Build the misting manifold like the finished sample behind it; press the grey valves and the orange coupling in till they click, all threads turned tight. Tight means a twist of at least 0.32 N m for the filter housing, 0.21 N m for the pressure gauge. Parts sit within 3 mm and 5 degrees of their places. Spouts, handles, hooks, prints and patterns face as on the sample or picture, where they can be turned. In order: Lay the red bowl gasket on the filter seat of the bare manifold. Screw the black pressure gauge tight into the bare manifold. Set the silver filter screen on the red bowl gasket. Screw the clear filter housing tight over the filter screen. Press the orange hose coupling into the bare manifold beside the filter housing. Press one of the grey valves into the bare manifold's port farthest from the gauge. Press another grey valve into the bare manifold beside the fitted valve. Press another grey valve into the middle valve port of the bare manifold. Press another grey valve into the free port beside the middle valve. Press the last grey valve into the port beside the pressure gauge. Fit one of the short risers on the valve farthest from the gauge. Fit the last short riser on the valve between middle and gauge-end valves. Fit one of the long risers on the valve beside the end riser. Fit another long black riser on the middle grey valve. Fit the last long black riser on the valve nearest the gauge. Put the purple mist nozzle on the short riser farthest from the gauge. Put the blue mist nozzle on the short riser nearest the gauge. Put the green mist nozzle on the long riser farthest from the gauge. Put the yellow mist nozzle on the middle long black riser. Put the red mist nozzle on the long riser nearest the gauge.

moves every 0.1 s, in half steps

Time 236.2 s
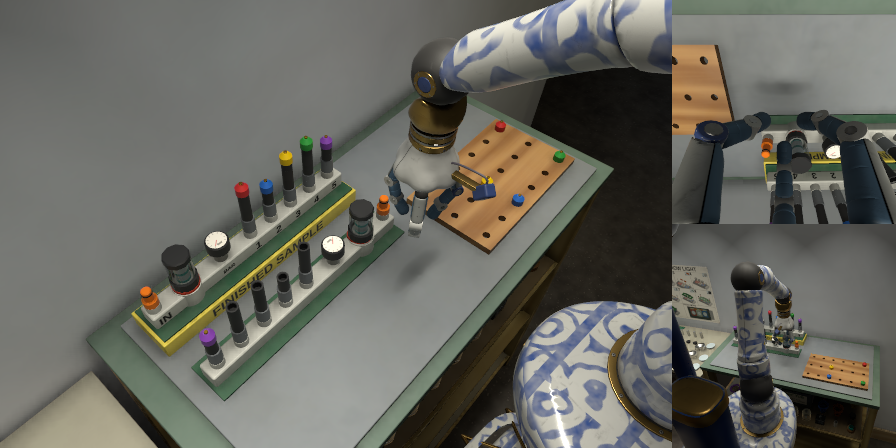C550 R526656383499600499405499469033t500475646i521512646m479513647e578550336

R591516559
R591516559
R591514559
R591514559
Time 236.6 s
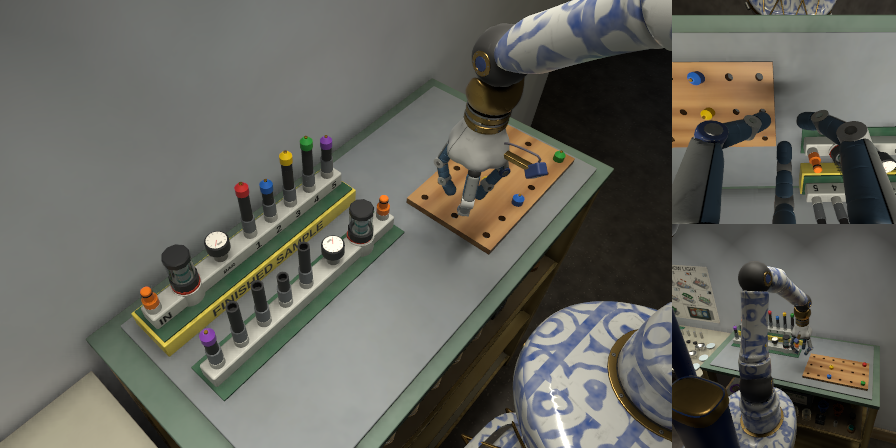C550 R549660397499600499405499469033t500475646i521512646m479513647e583549341

R589516558
R591518559
R589520558
R583536553503500499500
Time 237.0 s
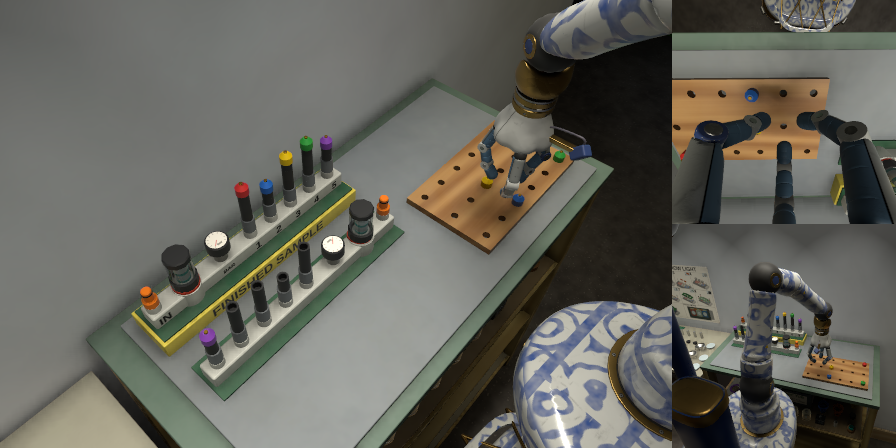C550 R568664410499600499405499469033t500475646i521512646m479513647e585550348

R572554547
R547566531e474528552
R522568514
R507554504
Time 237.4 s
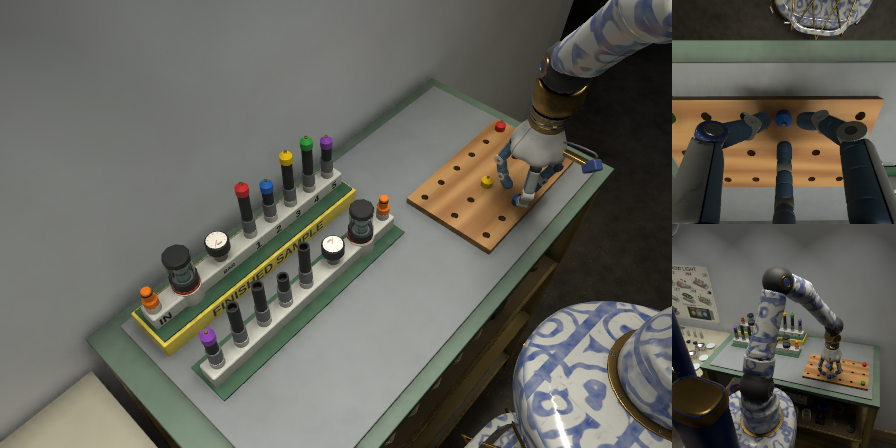C550 R577678416499600499405499469033t500475646i521512646m479513647e580556359

R502536501
R500518500
R498506499
hold
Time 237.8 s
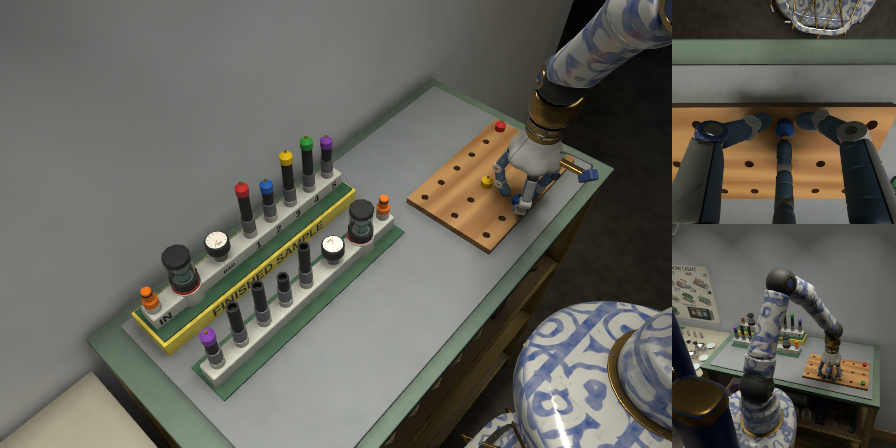C550 R577682416499600500405499469033t500475646i521512646m479513647e579558362

hold
Rt500502501i499499501m503498500
Rt500504501i497498501m504497500
Rt500505500i496498500m505497500
Rt500506500i495497500m505497500
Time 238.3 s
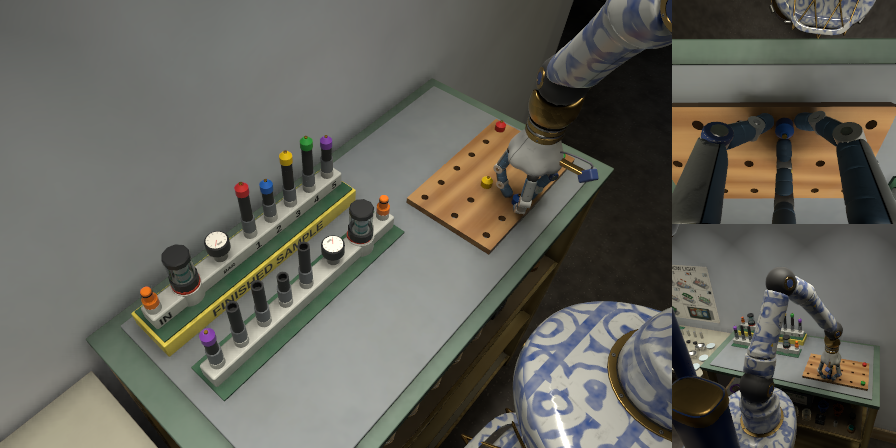C550 R577682416499600500405499469025t500479647i518510647m483510647e579558362

Rt500506500i495497500m505497500
Rt500506500i495497500m505497500
Rt500506500i495497500m505497500
Rt500504498i495497497m505497497
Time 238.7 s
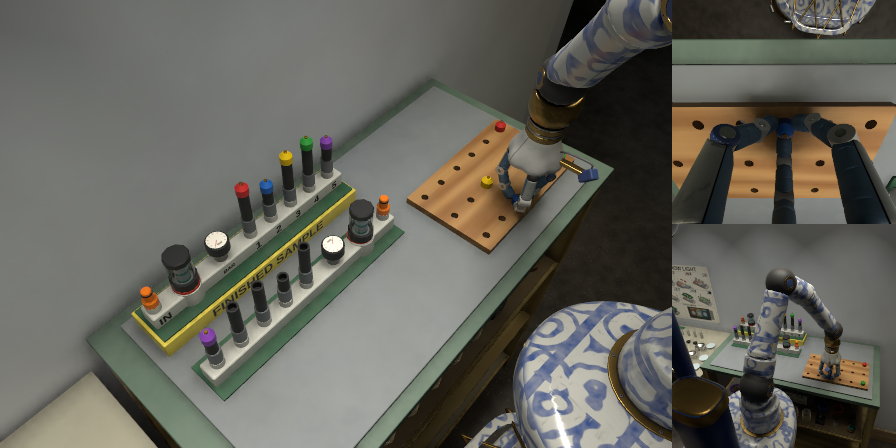C550 R577682416499600500405499469017t500484648i515509648m486508648e579558362

Rt500510494i487493492m513492492
Rt500515491i480489487m520488487
R500498500t500516491i479488487m520488487
R500484500
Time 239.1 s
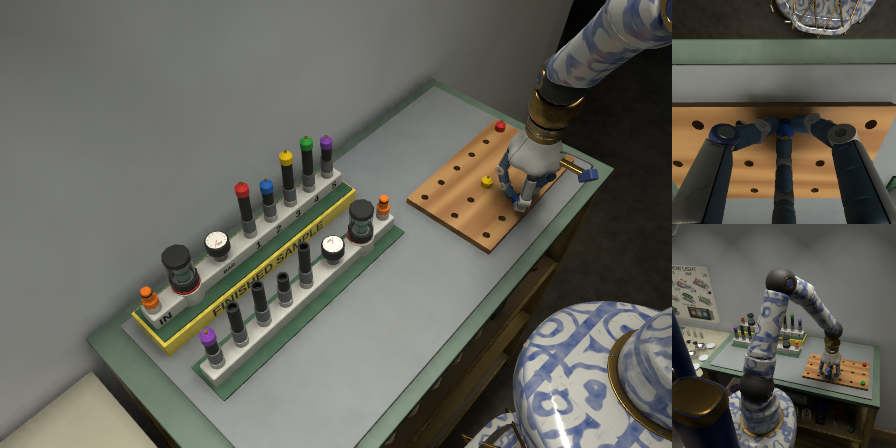C550 R577681416499600500405500469014t500485646i514508646m487507647e579558362

R498468499m520489487
R491450495i480489488
R481436489
R456436476
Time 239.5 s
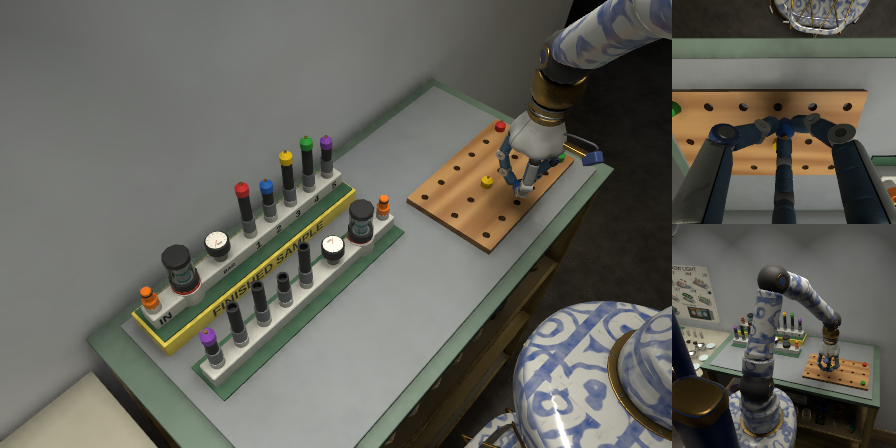C550 R573670414499600500405500469014t500486646i514508646m487507646e582553355

R432444462
R416458454
R411470451
R407476449
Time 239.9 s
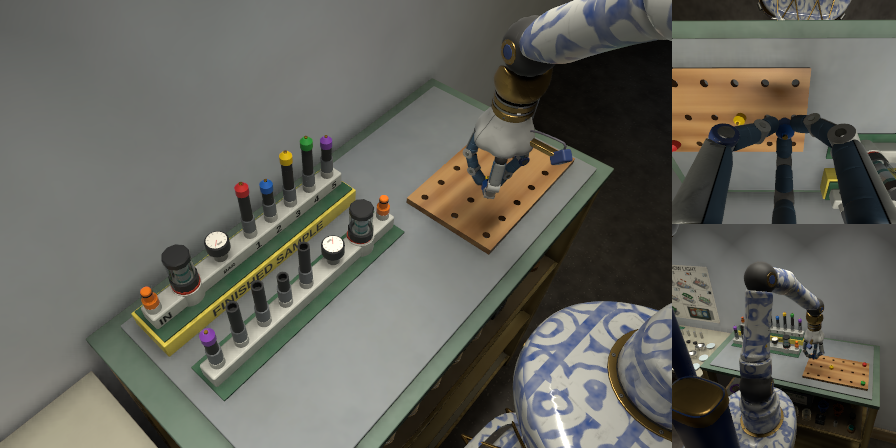C550 R555661404500600501405500469014t500486646i514508646m487508646e583550345

R407480449
R406480451
R407478449
R409478450e472506480
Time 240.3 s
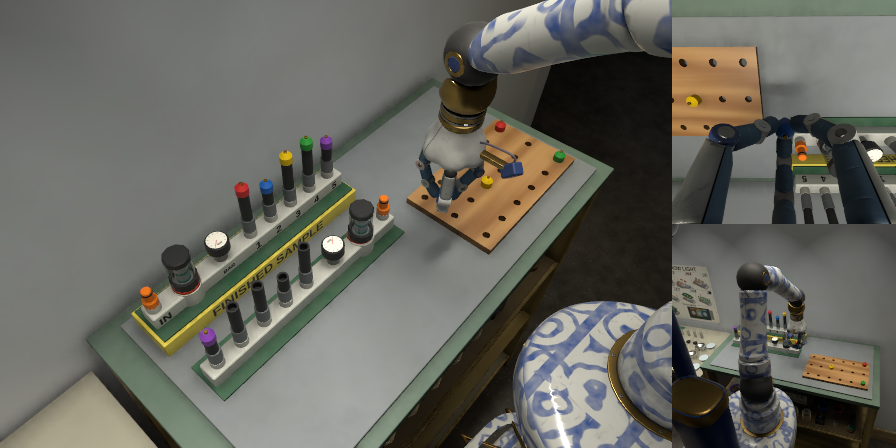C550 R535656393500600501405501469014t500486646i514508646m487508646e580550340

R409480450
R407480449
R407478449
R409478450497500501500
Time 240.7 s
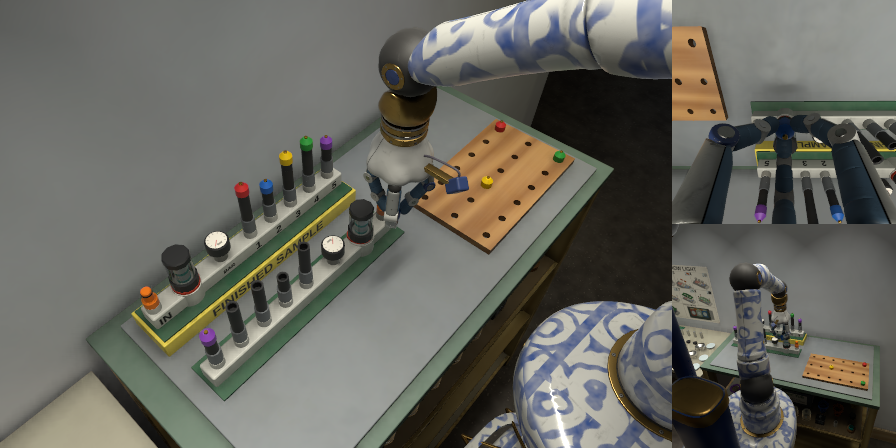C550 R515652381500600501405501469014t500486646i514508646m487508646e573552336

R409480450
R409480450
R409480450
R407482449
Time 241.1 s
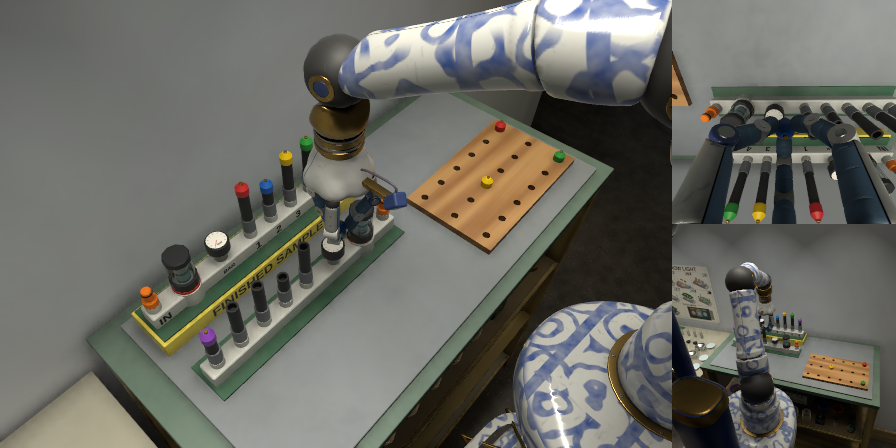C550 R495647370501600500405501469014t500486646i514508646m487508646e563556334

R410488452e447532484
R418510455e445538483
R430532461
R458542477
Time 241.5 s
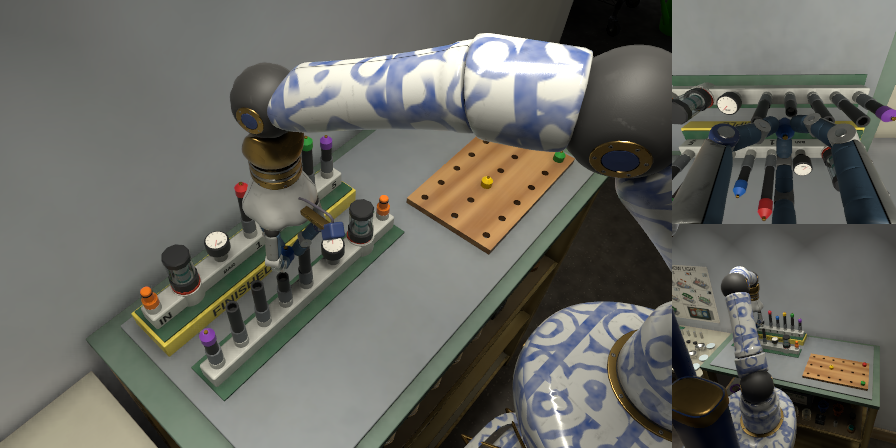C550 R478651361501600500405501469014t500486646i514508646m487508646e551565331

R482540490
R496524498
hold
hold
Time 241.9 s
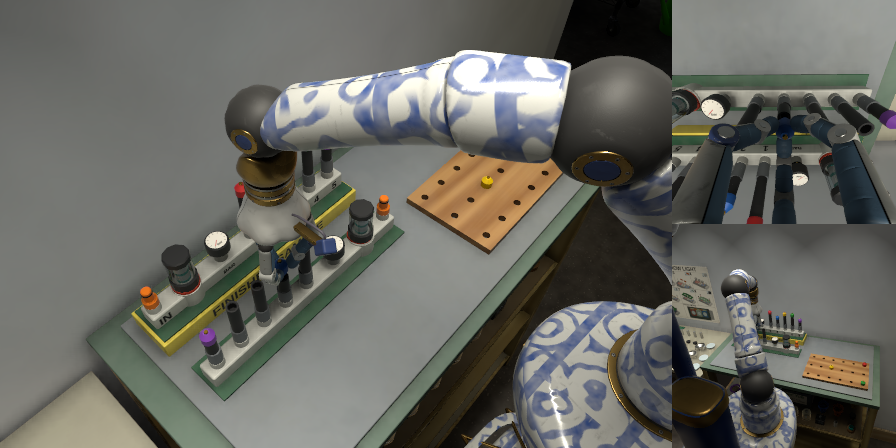C550 R477655360500600500405500469014t500486646i514508646m487508646e549567331

hold
hold
R501504503t500517491i476488485m523487484
R501510503t500519490i474487483m525486482
R502514501t500519489i474487482m526486481
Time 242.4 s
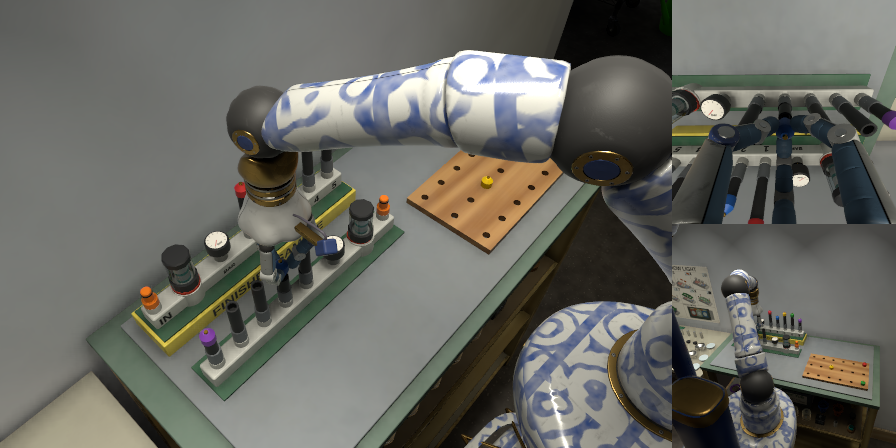C550 R477656361500600500405500469014t500486646i514508646m487507646e548567331

R500514500i474486482
R500514500
R500516500
R500524500
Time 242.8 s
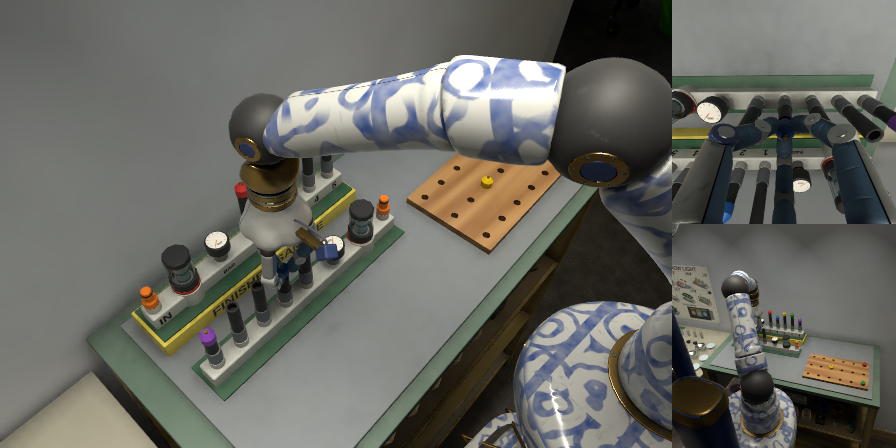C550 R477659361500600500405500469014t500486646i514508646m488508646e548568331

R500534500
R502534501t500519489m524485482
R500534500
hold
